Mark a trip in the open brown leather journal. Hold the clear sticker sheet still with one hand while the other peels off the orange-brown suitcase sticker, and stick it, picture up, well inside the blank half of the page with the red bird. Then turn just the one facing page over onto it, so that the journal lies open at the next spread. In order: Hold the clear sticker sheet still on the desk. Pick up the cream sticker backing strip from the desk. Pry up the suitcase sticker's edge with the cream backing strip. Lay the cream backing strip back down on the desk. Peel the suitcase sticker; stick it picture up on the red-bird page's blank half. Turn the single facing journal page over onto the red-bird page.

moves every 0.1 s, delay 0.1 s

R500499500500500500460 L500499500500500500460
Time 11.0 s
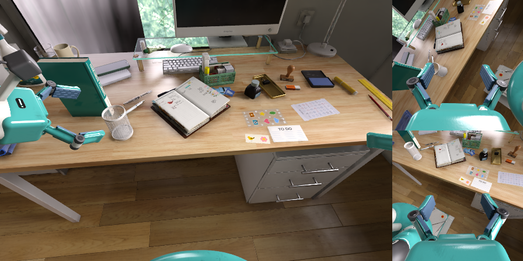C549 R587565306456559568586505552096e562530216 L446563315548560564556535425096e422535206

R499503506499500499460 L507503504500500499460
R499509515498500499460 L517510510499501499460
R499516524498501498460 L528517518498502498460
R499520530497501497460 L535522523497502497460
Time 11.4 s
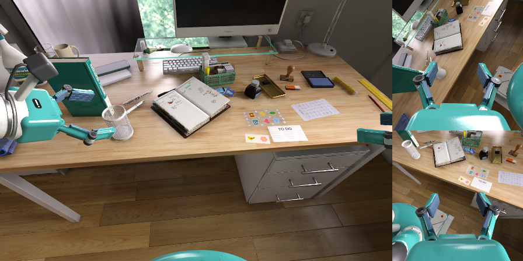C549 R587568311457561567586505551074e564531217 L451566318550560563556534424078e421535209

R497523534496501497469 L538523524497502496460
R497524536496501497500 L540524524498502496460
R498524536496501497500 L541524524498502496474
R498524536496501497500 L540525524497502497500
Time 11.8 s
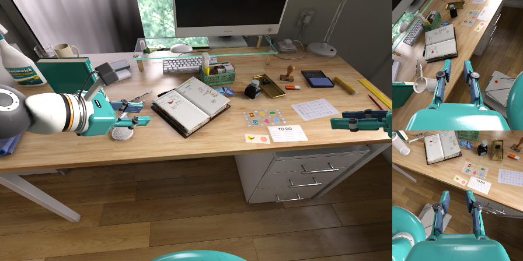C549 R585578325460566563586504550036e573532225 L468577328555560559555527421021e420533222

R497524536496501497500 L540524525497502497500
R497524536497501497500 L540524525498502496500
R497524536497501497500 L540524525498501496500
R498524535496501497500 L540524525498501496500
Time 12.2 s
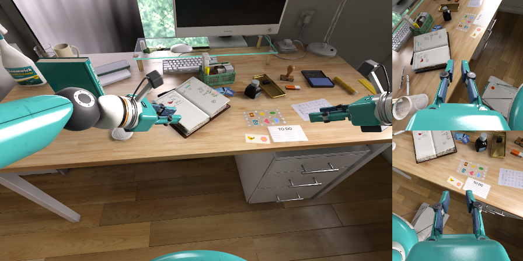C549 R584590341464572559587503549036e580534238 L485588339559560554554521418017e425533241

R498524535496501497500 L540524525498502496500
R498524536496501497500 L540524525498502496500
R497524536496501497500 L540524525498502496500
R497524536496501497500 L540524525497502496500
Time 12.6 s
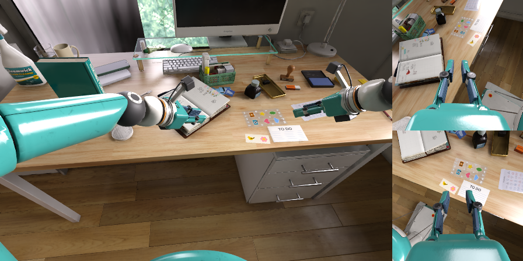C549 R583602359468578554588503548036e584541259 L505601351564559550552514416017e436537264

R497524535497501497500 L540523525497502496500
R498524535497501497500 L540523525498502496500
R497523535496501497500 L540523525498502496500
R497523536496501497500 L540523525498502496500
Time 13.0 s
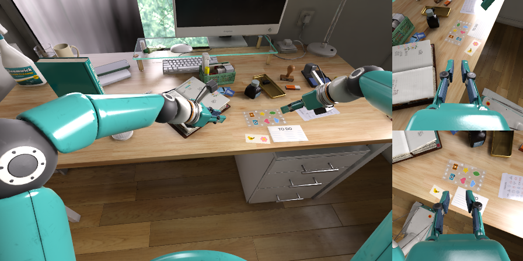C549 R582612373472582550588502547036e584548272 L520611360568558545550509414017e445544277

R495524535497501497500 L540523525498502496500
R491524534497501497500 L540523525498502496500
R486524532498501498500 L539524525498501496500
R480524530499501498500 L538526525499501497500
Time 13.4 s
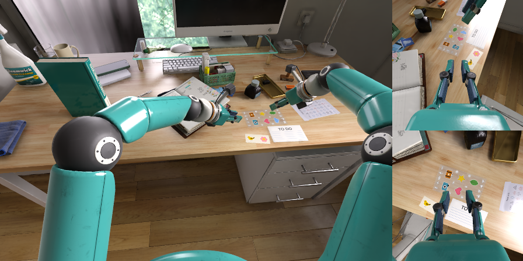C549 R579623388476586546589501546036e581561289 L537622370572556541548503412017e458557290

R477521525 L537527523499501498500
R476517520500500499500 L534527521
R479513515500500500500 L527523518
R482510510 L521518514
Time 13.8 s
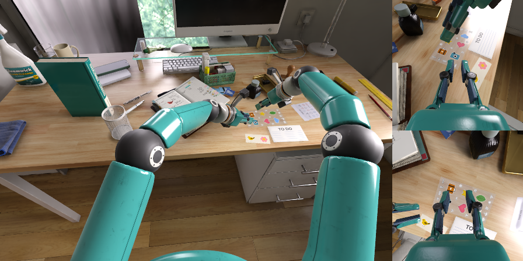C549 R569632398477587544589500545036e574573300 L553634380574555539547500412017e472575299

R489505505 L512510509
R495501502 L505503503
R499498500
hold
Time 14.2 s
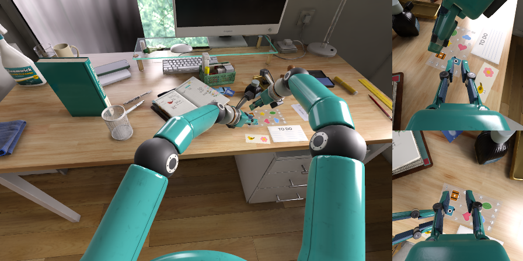C549 R565635401477587544589500545036e571577304 L557639383574555539547500412017e478585302

hold
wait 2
R500497498 L500496499500500499500
hold
R500497499
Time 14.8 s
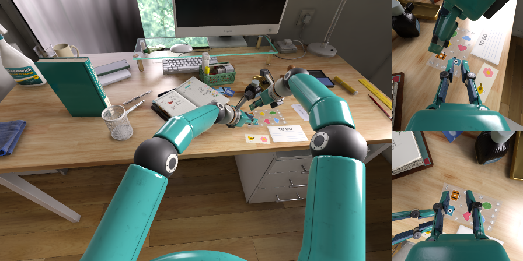C549 R565635401477587545589500545036e571577303 L557638383574554539547500412017e477585302

hold
hold
hold
L500501499
L500503500
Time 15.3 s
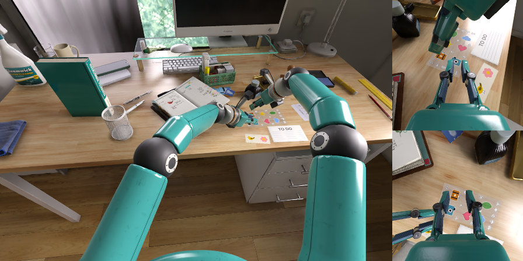C549 R565634401477587545589500545036e571577303 L557638383574554539547500412017e477585302

L499505500
L499504500
L500504499
L501504499
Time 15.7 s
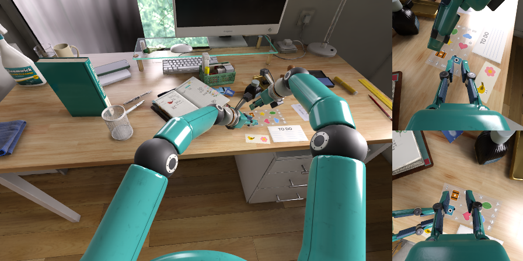C549 R565634401477587545589500545036e571577303 L557641383574554539547500412017e477586302

L500505499
L500504499
L500504499
L500504499
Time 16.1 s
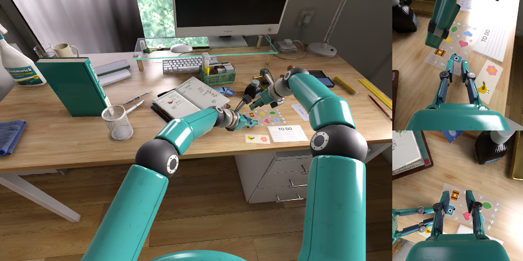C549 R565634401477587545589500545036e571577303 L557643383574554539547500412017e477587303

L500504500
L500504500
L500505499
L500507499
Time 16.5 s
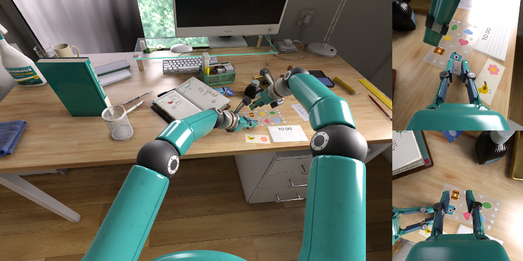C549 R565634401477587545589500545036e571577304 L557645384574554540547500412017e478589303

L500499500500500500500
hold
hold
hold
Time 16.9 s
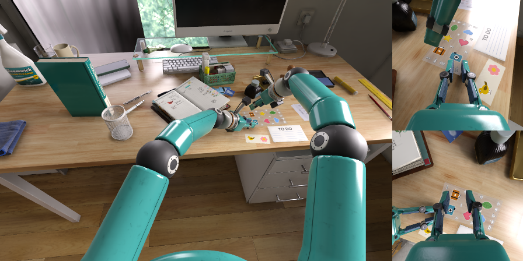C549 R565634401477587545589500545036e571577303 L557645384575553540547500412017e477589303

hold
hold
R494509500 L500503498499500502500
R489518501 L500506498
R491520501
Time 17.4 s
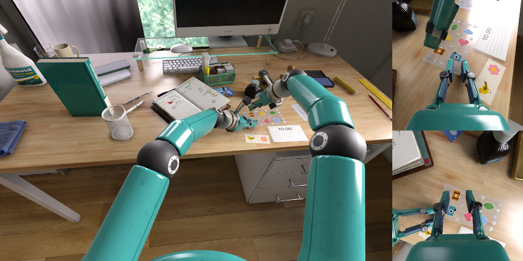C549 R564637401477587544589500545036e571577304 L557645384574554540547501412016e478589303

R497517501
R500513500
R500509499
R500506500
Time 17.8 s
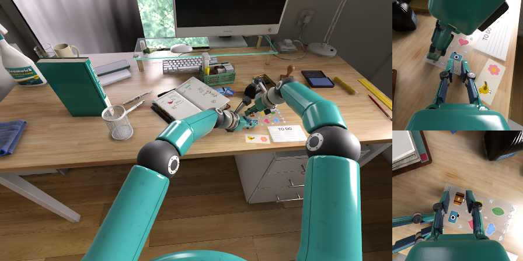C549 R562644401477587545589500545036e571579305 L557645384574554540547500412017e478589303

R501505500
R501506500
R501506500499500500496
hold
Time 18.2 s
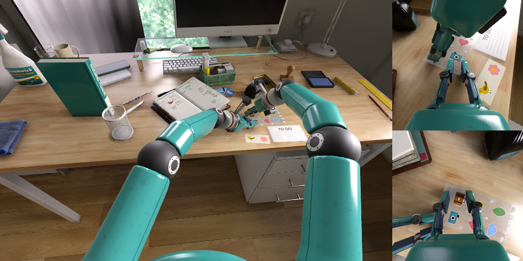C549 R562645402477586545589500545036e571579305 L557645384574554540547501412016e478589304

hold
hold
R500506500
hold
R500506500499500500495
